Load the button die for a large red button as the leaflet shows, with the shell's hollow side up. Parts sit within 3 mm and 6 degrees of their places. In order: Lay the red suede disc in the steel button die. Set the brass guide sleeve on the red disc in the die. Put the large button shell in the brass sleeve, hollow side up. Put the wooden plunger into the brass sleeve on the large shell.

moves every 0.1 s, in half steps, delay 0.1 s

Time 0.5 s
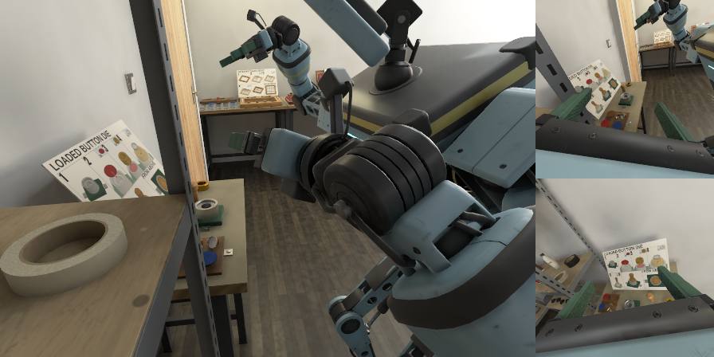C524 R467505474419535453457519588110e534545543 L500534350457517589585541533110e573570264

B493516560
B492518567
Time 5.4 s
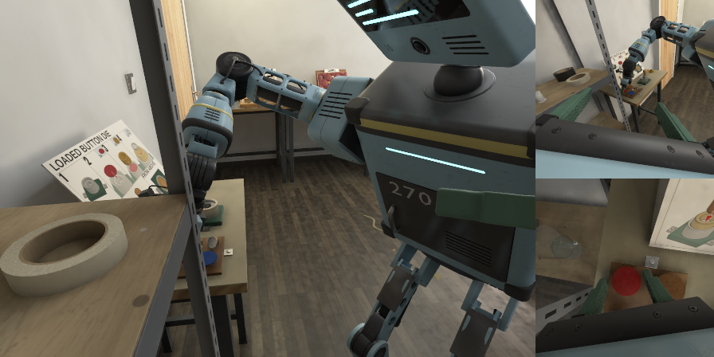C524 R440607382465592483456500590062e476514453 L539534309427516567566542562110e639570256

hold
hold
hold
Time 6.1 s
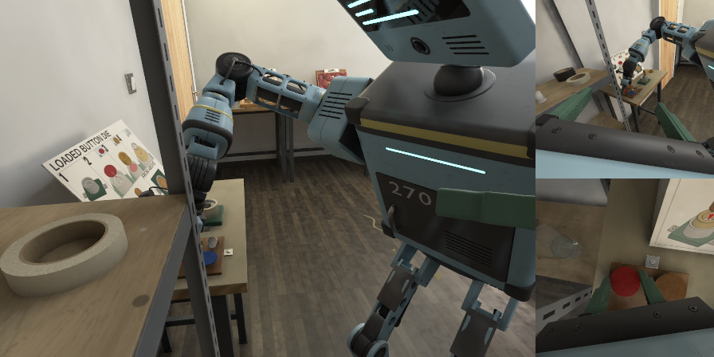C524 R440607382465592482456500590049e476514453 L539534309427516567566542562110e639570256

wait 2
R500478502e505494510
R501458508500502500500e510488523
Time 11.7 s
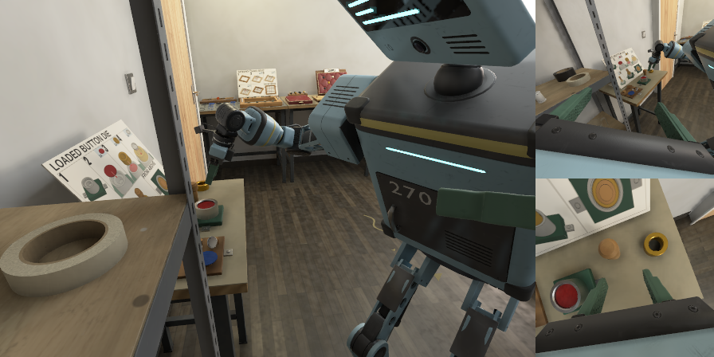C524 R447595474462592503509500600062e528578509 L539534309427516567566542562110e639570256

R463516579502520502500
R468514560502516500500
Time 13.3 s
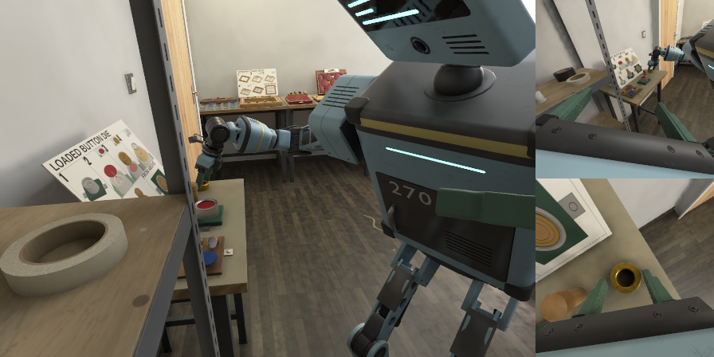C524 R435609488462592509523500597062e526578508 L539534309427516567566542562110e639570256

R500500500
hold
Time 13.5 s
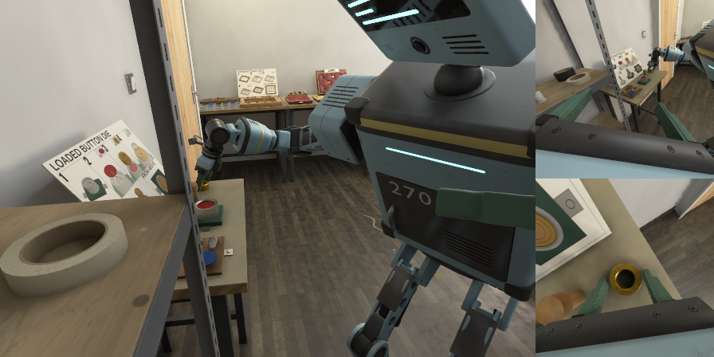C524 R435609488462592509523500597062e526578508 L539534309427516567566542562110e639570256

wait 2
R500500500500500500480
hold
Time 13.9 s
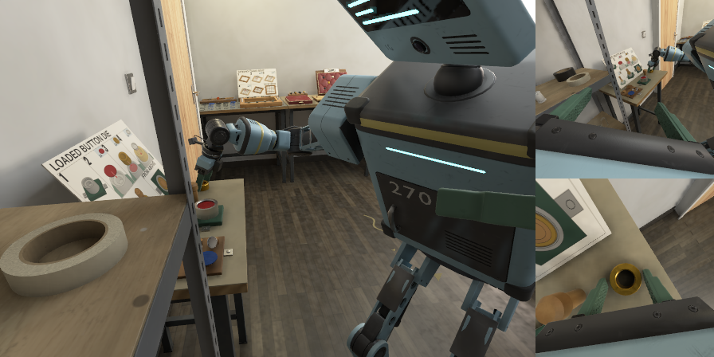C524 R435609488462592509523500597062e526578508 L539534309427516567566542562110e639570256

hold
hold
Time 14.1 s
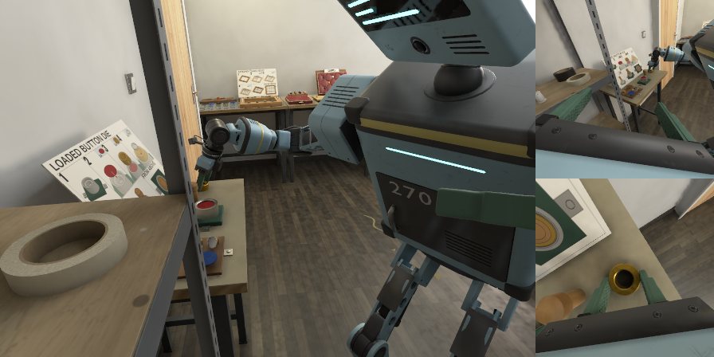C524 R435609488462592509523500597050e526578508 L539534309427516567566542562110e639570256

hold
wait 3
R502478498
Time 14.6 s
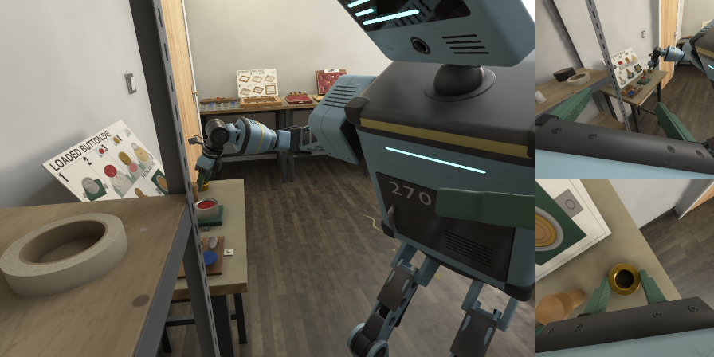C524 R435609488462592509523500597050e526578508 L539534309427516567566542562110e639570256

R506454496
R521434479
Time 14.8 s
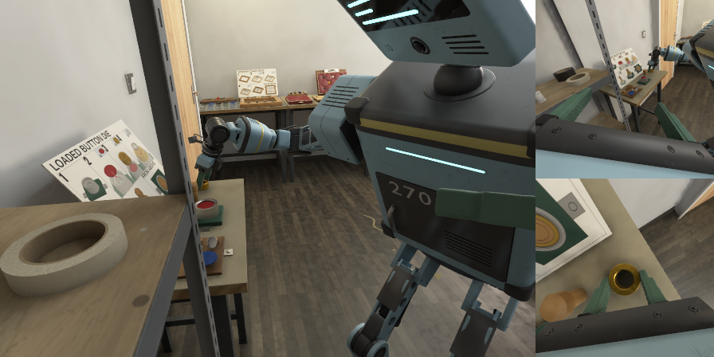C524 R435605488462592509523500597050e525577508 L539534309427516567566542562110e639570256

R539428459
R548436440500498500500
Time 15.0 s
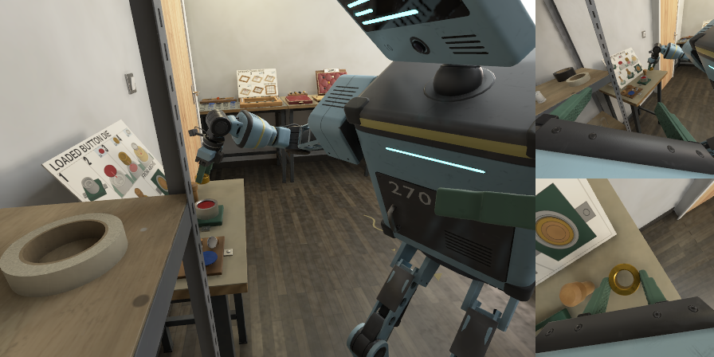C524 R439598484462592509523500597050e525576509 L539534309427516567566542562110e639570256

R549450426
R542470413500498500500
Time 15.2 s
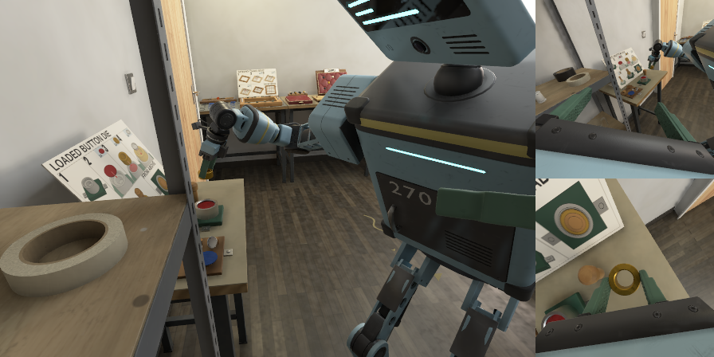C524 R444592476462592509523500597050e524575509 L539534309427516567566542562110e639570256

R533484403
R529496398
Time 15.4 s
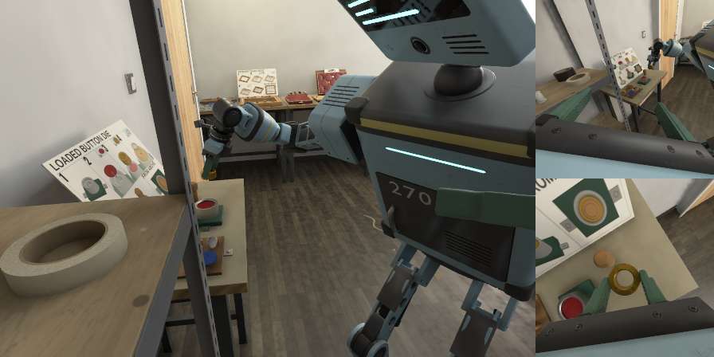C524 R448590466462592509522500597050e520573508 L539534309427516567566542562110e639570256

R525502398
R521506400500498500500
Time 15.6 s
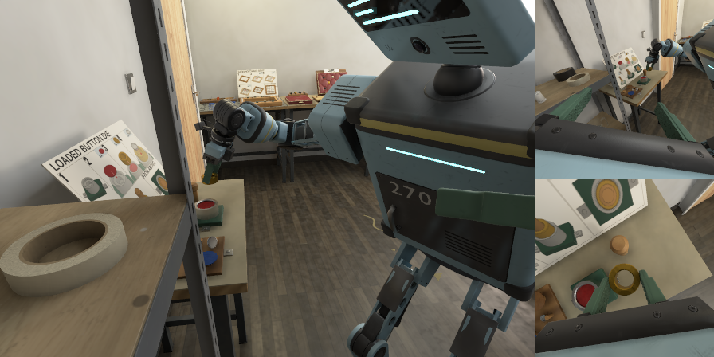C524 R451591456462592509522500597050e515569507 L539534309427516567566542562110e639570256

R519508406
R515510425
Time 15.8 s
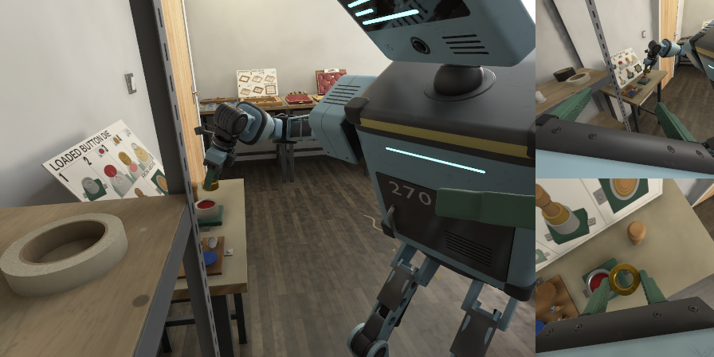C524 R453592446462592509522499598050e509562506 L539534309427516567566542562110e639570256

R510506447
R504502474
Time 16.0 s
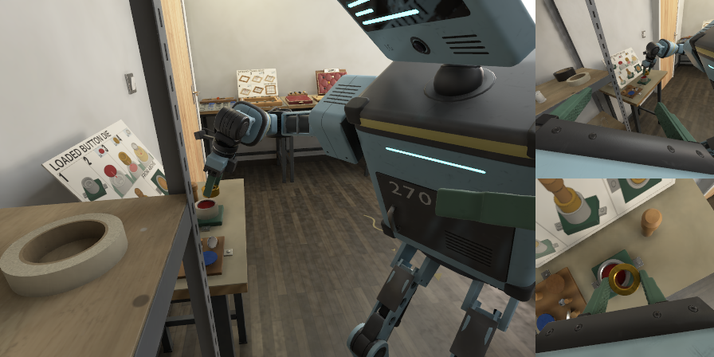C524 R454593440462592509522499598050e505557504 L539534309427516567566542562110e639570256

R501500490
hold
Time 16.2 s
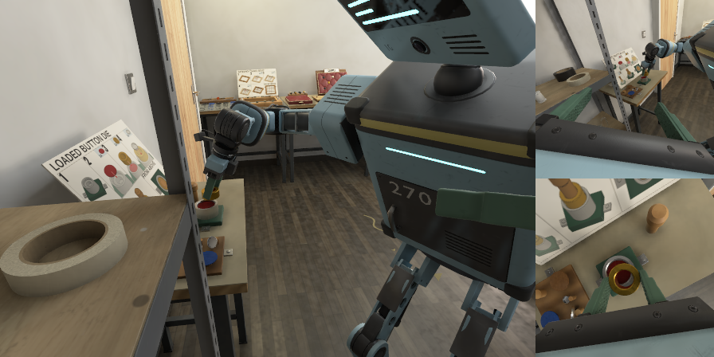C524 R454593439462592509522500598050e504556504 L539534309427516567566542562110e639570256

hold
hold
R494504494
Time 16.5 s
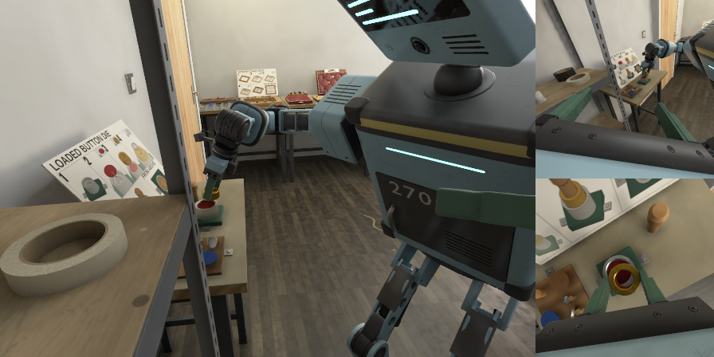C524 R454593439462592509521500598050e504556504 L539534309427516567566542562110e639570256

R485510489
R483512485
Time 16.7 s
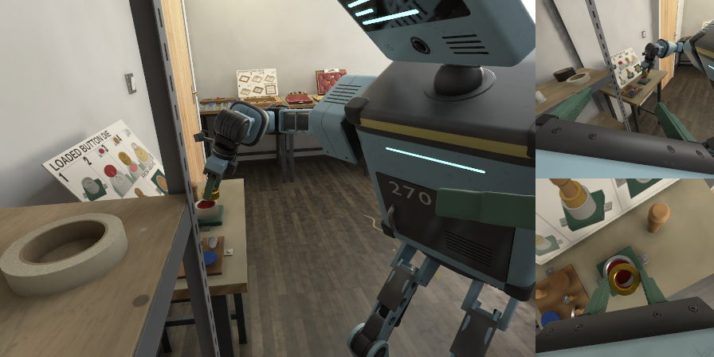C524 R453594438462592509521500598050e503553503 L539534309427516567566542562110e639570256

R485514487
R491516493
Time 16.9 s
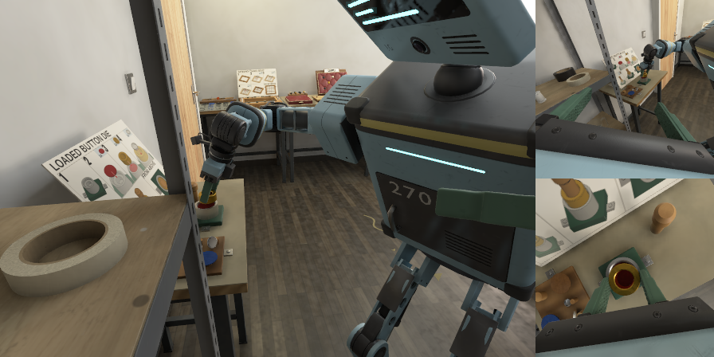C524 R451595436462592509522500598050e501551502 L539534309427516567566541562110e639570256

R498520498
R500514500
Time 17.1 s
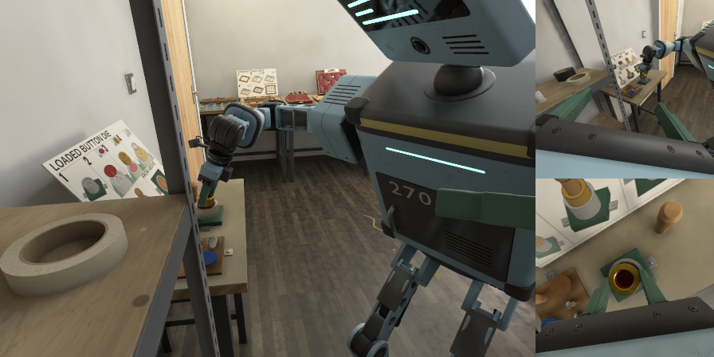C524 R450597436462592509522500598050e501550502 L539534309427516567566542562110e639570256

hold
R502504498
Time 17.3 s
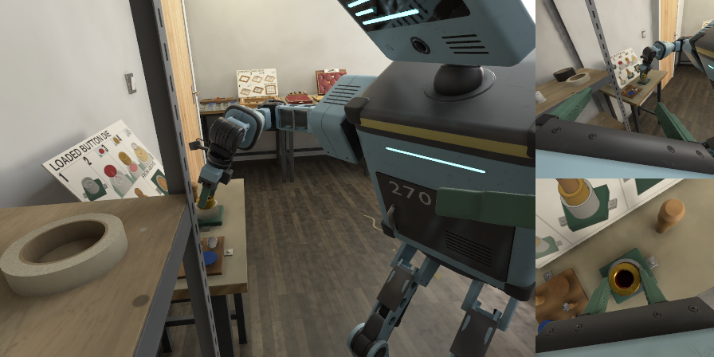C524 R450598436461592509522500598050e501551502 L539534309427516567566542562110e639570256

hold
hold
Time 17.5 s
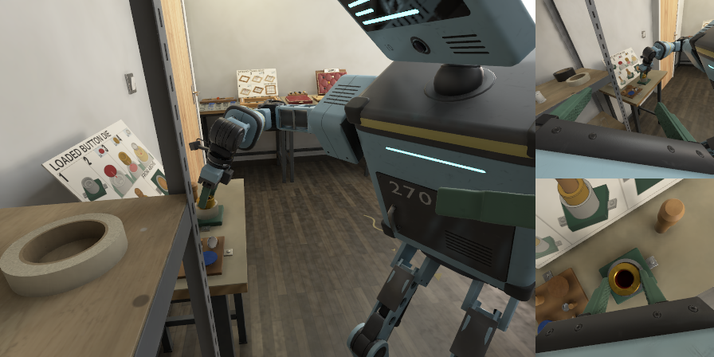C524 R450598436462592509522500598050e501551502 L539534309427516567566542562110e639570256

R502504500
R500504502
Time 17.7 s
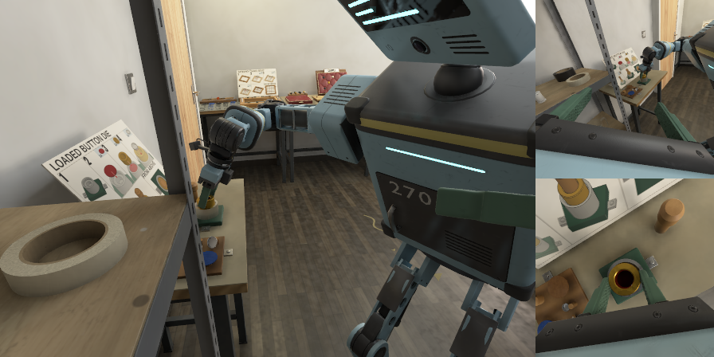C524 R450598436461592509522500598050e501551502 L539534309427516567566542562110e639570256

hold
hold
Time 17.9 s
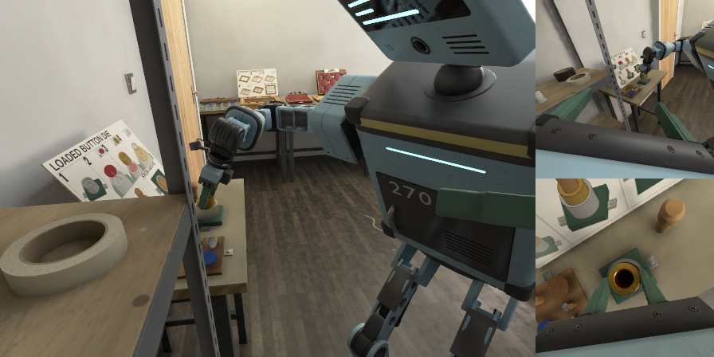C524 R450598436461592509522500598050e501551502 L539534309427516567566542562110e639570256

hold
hold
hold
R500500500500500500500
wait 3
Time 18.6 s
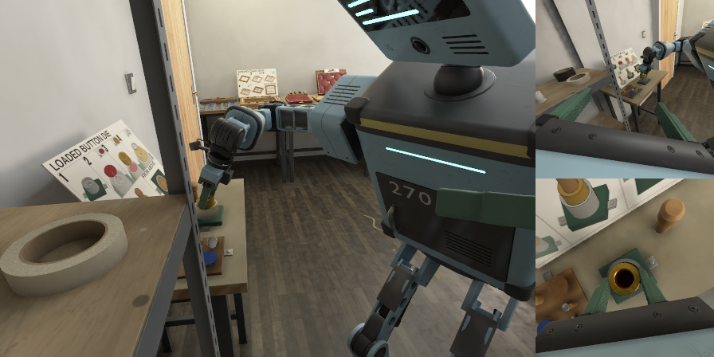C524 R450598436462592509522500598050e501551502 L539534309427516567566542562110e639570256

R500498500
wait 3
R500500500500500500512
hold
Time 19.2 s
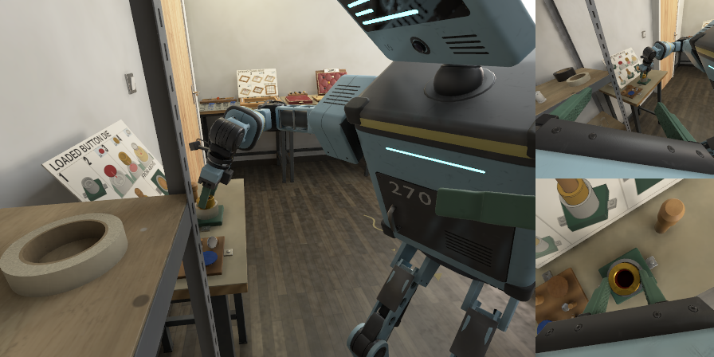C524 R450598436462592509522500598051e501551502 L539534309427516567566542562110e639570256

hold
hold
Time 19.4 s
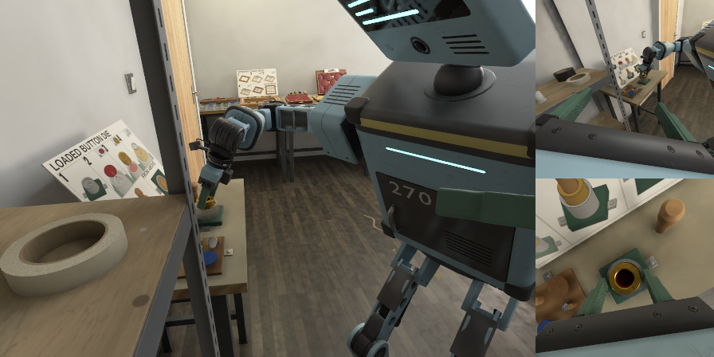C524 R450598436462592509522500598062e501551502 L539534309427516567566542562110e639570256

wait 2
R504482498
R510464493500498498500
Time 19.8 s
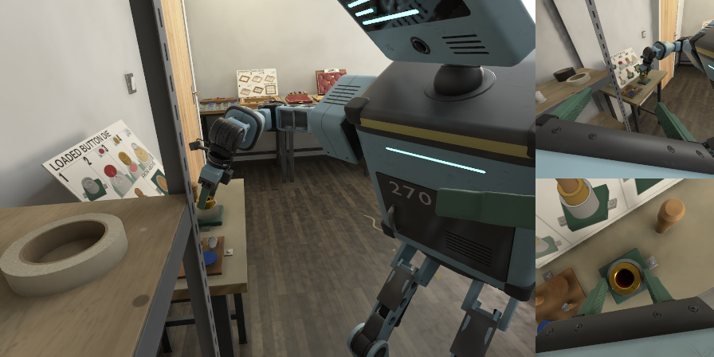C524 R450598436462592509522500598062e501551502 L539534309427516567566542562110e639570256

R511468481506488496500
R510486467512478493500
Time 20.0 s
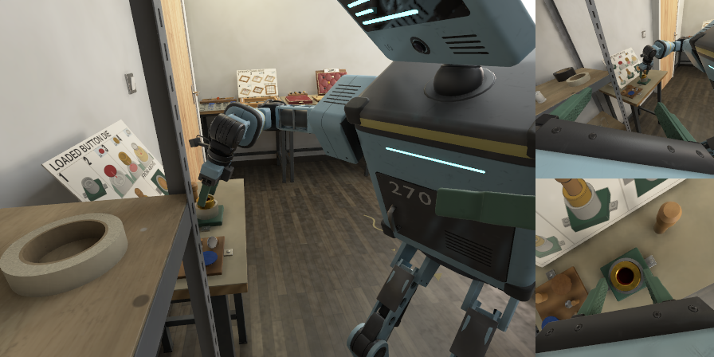C524 R451593435462592508520499598062e499548501 L539534309427516567566542562110e639570256

R511498457515472491500
R511502455515470489500
